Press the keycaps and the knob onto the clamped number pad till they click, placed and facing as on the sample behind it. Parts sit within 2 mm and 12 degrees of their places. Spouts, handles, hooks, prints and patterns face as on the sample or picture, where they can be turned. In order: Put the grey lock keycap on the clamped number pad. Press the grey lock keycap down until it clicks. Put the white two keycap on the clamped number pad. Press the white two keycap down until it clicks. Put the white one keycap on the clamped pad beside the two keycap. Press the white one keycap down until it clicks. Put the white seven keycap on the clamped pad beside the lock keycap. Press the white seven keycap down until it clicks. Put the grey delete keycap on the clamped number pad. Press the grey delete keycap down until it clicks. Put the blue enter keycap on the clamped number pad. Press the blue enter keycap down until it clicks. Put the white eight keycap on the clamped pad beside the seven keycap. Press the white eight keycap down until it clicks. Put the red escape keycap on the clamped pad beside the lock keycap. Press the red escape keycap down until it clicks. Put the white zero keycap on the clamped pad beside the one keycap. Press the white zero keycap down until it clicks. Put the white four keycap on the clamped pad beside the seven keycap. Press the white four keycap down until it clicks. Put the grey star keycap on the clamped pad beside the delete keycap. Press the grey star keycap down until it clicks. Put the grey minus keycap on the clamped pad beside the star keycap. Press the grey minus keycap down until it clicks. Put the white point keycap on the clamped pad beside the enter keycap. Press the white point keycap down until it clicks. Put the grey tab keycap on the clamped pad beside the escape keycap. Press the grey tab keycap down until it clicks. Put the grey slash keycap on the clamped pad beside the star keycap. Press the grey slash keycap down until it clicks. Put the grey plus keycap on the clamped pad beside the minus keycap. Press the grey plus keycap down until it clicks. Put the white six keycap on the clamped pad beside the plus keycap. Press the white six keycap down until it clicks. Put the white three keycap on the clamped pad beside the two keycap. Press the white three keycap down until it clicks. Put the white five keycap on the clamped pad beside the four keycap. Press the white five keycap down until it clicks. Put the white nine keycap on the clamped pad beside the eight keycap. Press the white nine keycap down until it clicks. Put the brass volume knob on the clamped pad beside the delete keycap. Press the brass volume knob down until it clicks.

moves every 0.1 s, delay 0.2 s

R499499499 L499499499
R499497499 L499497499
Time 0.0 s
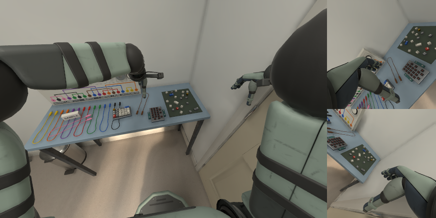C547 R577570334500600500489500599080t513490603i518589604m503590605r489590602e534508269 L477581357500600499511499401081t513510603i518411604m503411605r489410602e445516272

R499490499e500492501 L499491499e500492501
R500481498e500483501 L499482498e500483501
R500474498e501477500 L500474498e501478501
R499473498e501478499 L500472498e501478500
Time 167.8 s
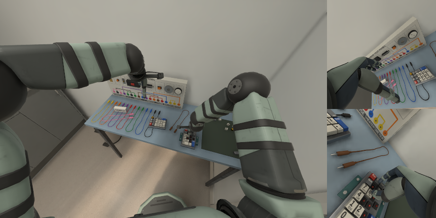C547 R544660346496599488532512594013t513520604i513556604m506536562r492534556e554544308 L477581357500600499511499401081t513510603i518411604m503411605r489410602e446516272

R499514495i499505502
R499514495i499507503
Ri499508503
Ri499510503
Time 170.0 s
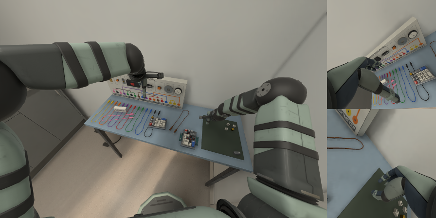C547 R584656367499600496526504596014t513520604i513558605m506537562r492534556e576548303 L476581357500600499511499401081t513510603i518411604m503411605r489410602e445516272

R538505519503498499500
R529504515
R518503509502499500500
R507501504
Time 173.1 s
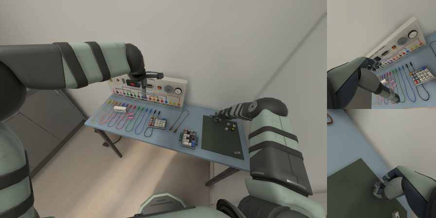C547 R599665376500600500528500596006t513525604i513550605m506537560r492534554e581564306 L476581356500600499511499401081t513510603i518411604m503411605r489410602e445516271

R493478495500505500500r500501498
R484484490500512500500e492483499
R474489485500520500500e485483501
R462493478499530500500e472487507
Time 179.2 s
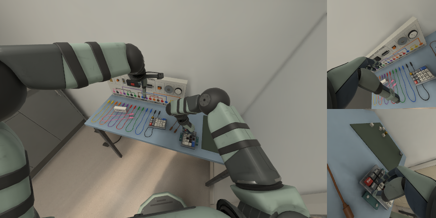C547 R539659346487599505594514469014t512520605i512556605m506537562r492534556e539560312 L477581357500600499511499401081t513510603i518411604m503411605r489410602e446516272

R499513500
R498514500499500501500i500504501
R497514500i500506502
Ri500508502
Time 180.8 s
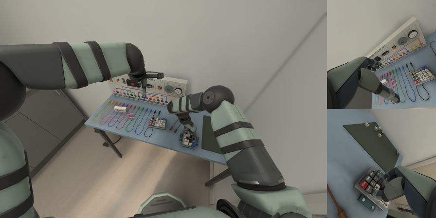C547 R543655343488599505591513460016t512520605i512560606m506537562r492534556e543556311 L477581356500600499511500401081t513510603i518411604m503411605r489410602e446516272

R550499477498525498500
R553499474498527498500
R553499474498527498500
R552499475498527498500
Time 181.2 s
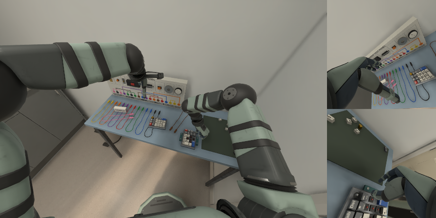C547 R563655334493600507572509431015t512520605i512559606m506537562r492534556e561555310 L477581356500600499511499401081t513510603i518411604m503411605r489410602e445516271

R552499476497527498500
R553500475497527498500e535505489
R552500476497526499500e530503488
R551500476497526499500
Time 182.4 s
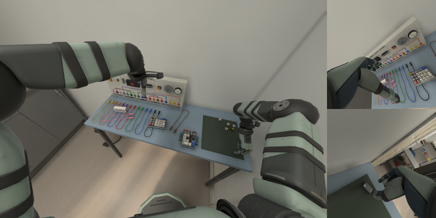C547 R611655312500600500496500400015t512520605i512559606m506537562r492534556e592560299 L476581357500600499511499401081t513510603i518411604m503411605r489410602e445516272

R500500498
hold
hold
R498499499
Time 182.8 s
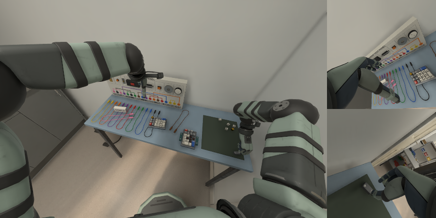C547 R611656312500600500496500400015t512520605i512559606m506537562r492534556e592561299 L476581357500600499511499401081t513510603i518411604m503411605r489410602e445516272

hold
hold
hold
R500504498500501499500
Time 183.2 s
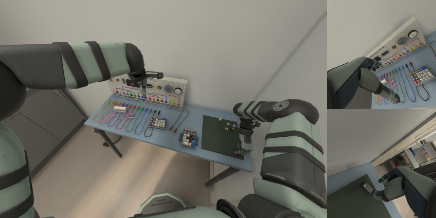C547 R611656312500600500496500400015t512520605i512559606m506537562r492534556e592561299 L476581357500600499511499401081t513510603i518411604m503411605r489410602e445516272

R501509498
R501514498500501500500
R500515498
R499515498
R499514498
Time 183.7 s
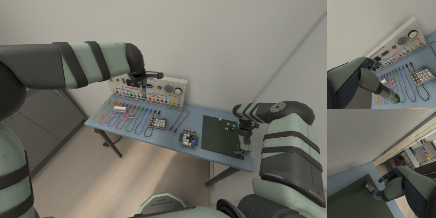C547 R611660312500600500495500400015t512520605i512559606m506537562r492534556e592565300 L476581357500600499511499401081t513510603i518411604m503411605r489410602e445516272

R499510499
R499506499
hold
hold
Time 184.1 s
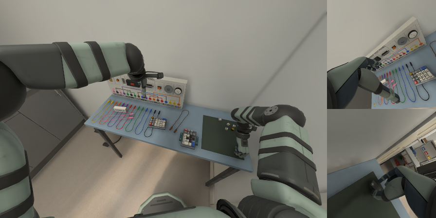C547 R611666312500600500495500400015t512520605i512559606m506537562r492534556e591568301 L476581357500600499511499401081t513510603i518411604m503411605r489410602e445516272

hold
hold
hold
R499498499
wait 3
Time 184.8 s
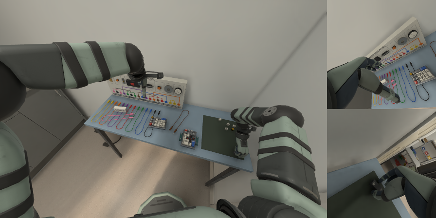C547 R611666312500600500495500400015t512520605i512559606m506537562r492534556e591568301 L476581357500600499511499401081t513510603i518411604m503411605r489410602e445516272

Rt500504500i500495500
Rt500506500i500494500
Ri500494500
Rt500505500i501493500
Rt500505500i501494500
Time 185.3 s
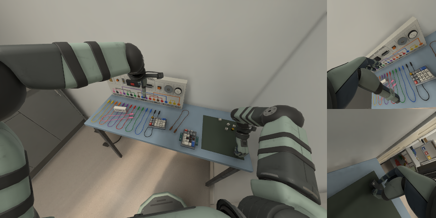C547 R611666312500600500495500400008t512525605i513554606m506537562r492534556e591568301 L476581357500600499511499401081t513510603i518411604m503411605r489410602e445516272

Rt500502499i500497499
Rt501506498i501494498m500500499r500500499
Rt501507498i501493498m500500497r500500497
R499493499t501508498i501493498
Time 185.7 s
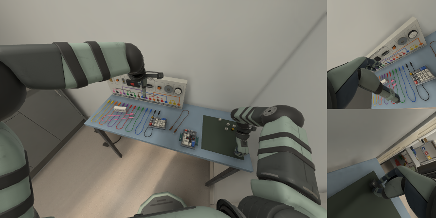C547 R611666312500600500495500400005t512526605i513551606m506537562r492534555e592568301 L476581357500600499511499401081t513510603i518411604m503411605r489410602e445516272

R499483499m500500497
R497477499m500500497r500500498
R495477499500498500500
R488482502500493500500
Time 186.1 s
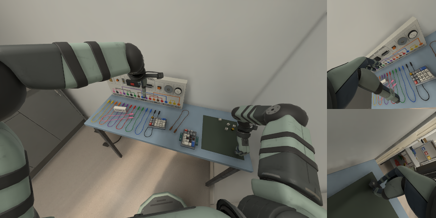C547 R611659312500600500495500400005t513526605i513551606m506537558r492534552e592564300 L476581357500600499511499401081t513510603i518411604m503411605r489410602e445516272

R478486507500486500500m500500498r500501498
R464491512500479500500
R452494516500472499500
R445497518500468499500
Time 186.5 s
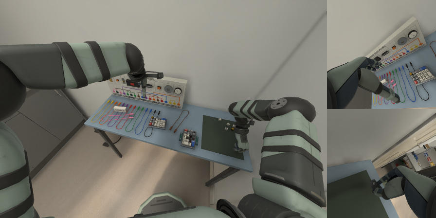C547 R603655315500600500513500401005t513526605i513551606m506537556r492535550e587558301 L476581357500600499511499401081t513510603i518411604m503411605r489410602e445516272

R442499519500466500500
R442500518500465500500
R443500518500465500500
R443500519501466501500
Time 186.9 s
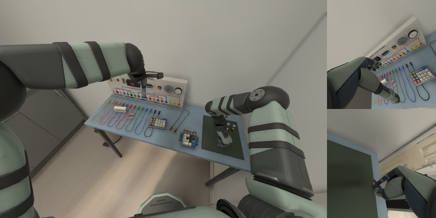C547 R577654324501600500563499422005t513526605i513551606m506537556r492535550e569554308 L476581356500600499511499401081t513510603i518411604m503411605r489410602e445516272

R444501519501466501500
R449502517500469500500
R458503513500475500500
R471503509500483500500
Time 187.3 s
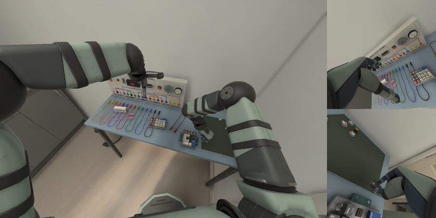C547 R558655332500600500589500454005t513526605i513551606m506537556r492535550e548553311 L477581356500600499511499401081t513510603i518411604m503411605r489410602e446516272

R484502505501490500500
R494500502
hold
R500499499500500500500
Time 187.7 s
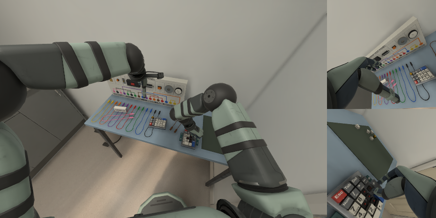C547 R550656335500600500595500470005t513526605i513551606m506537556r492535550e540554310 L477581356500600499511499401081t513510603i518411604m503411605r489410602e446516272

hold
hold
hold
hold
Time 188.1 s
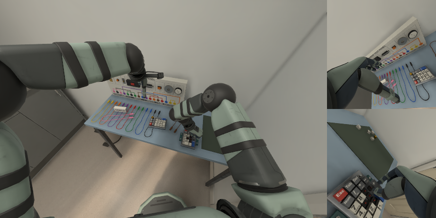C547 R549656335500600500596500470005t513526605i513551606m506537556r492535550e540554310 L477581356500600499511499401081t513510603i518411604m503411605r489410602e446516272

R502500499
hold
hold
hold
R500503498
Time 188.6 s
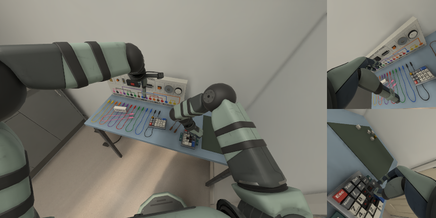C547 R550656335500600500595500470005t513526605i513551606m506537556r492535550e540555310 L477581356500600499511499401081t513510603i518411604m503411605r489410602e446516272

R500506498500501500500
R500510498
R499511498
R499508499
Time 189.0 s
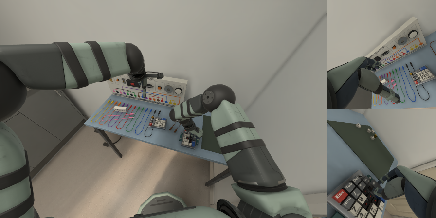C547 R550660335500600500595500469005t513526605i513551606m506537556r492535550e540557311 L477581356500600499511499401081t513510603i518411604m503411605r489410602e446516272

R500503499
hold
hold
hold
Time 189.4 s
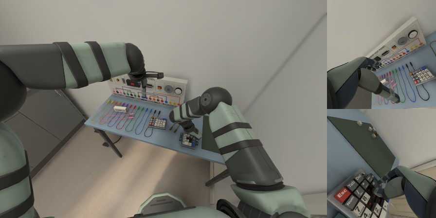C547 R550661335500600500595500470005t513526605i513551606m506537556r492535550e540558311 L477581356500600499511499401081t513510603i518411604m503411605r489410602e446516272

R500500499t500503499i500497499
Rt500501500i500499500
R500501499t500499500i500501500
hold
R500500499t500499500i500501500
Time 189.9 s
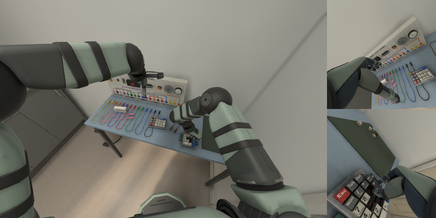C547 R550661335500600500595500469006t512525605i513551606m506537556r492535550e540559311 L477581356500600499511499401081t513510603i518411604m503411605r489410602e446516272

R500499499t500499500i500501500
R500496499t500495500i499506500
R499494499t500494500i499507500m500500502r500499503
R499492499500500501500t501496500i500505500r500499504
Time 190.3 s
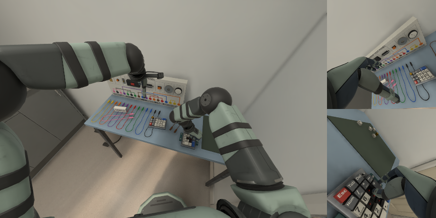C547 R550661335500600500595500469011t512522605i513555606m506537556r492535550e540558311 L477581356500600499511499401081t513510603i518411604m503411605r489410602e446516271

R497491499501500502500t500499500r500499504
R494492500502500506500m500500502r500500503
R491494501503500509500
R491496501503501508500
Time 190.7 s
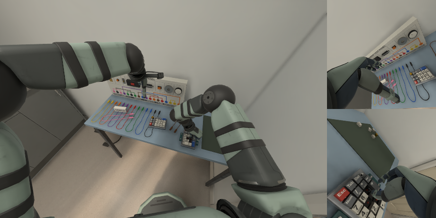C547 R548658335494600502595506470015t512520605i513559606m506537558r492534554e542555311 L477581356500600499511499401081t513510603i518411604m503411605r489410602e446516272

R493498501502501506500m499500502
R496499500501500504500
R498499499i500499499
Rm500500502
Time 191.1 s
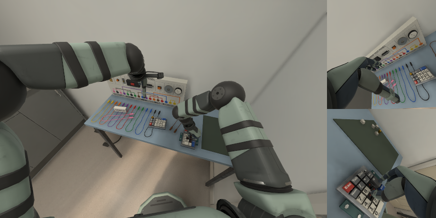C547 R545657336487599504594514469015t512520605i513559606m505537560r492534555e546552310 L477581356500600499511499401081t513510603i518411604m503411605r489410602e446516272

hold
hold
R500502498m500500501
R500505498
R500506498
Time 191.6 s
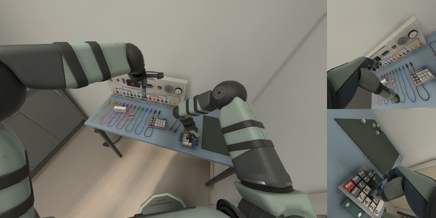C547 R545658336486599504594514469015t512520605i513558605m505537562r492534555e547553310 L477581356500600499511499401081t513510603i518411604m503411605r489410602e446516272

R500506499
R499508499
R499510499i499502501
R498511499
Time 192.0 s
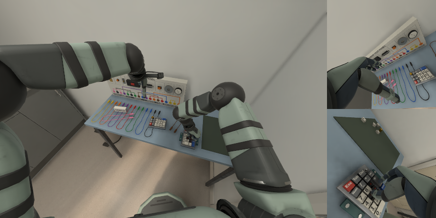C547 R546660336488599505594513469013t512520605i513555604m505537562r492534555e546554311 L477581357500600499511499401081t513510603i518411604m503411605r489410602e446516272

R498513500i499505502
R497514500i499507503
Ri499509503
Ri499510504
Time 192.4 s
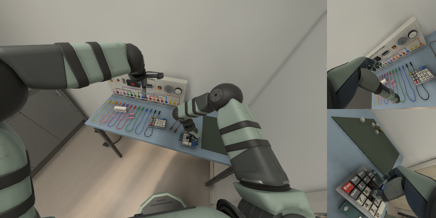C547 R546660337489599505594512469012t512520605i513552603m505537562r492534555e546555313 L477581357500600500511500401081t513510603i518411604m503411605r489410602e446516274

Ri499512504
R496512500i499513504
R496504500i499515503
R496496500i499515502
R499493499i499514501
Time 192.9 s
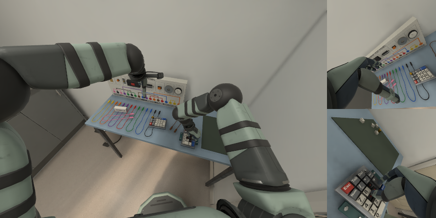C547 R546659337489599505594512469012t512520605i513553605m505537562r492534555e546555312 L477581358500600500511500401081t513510603i518411604m503411605r489410602e446516274

R502492498
R507491499500497500500i500496499
R513492501500493499500i500491499
R526495506500486498500
